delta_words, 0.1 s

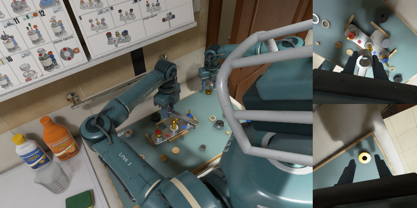R 199 773 842, 0 100 0, 98 0 19, 47. L -12 660 589, 0 100 -1, 60 1 80, 36. Base. Camera 1661, -7 72 69, 100 9 0

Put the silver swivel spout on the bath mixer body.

R right 0 L right 17 down 30 away 9 cw 21 close 36 B500500500
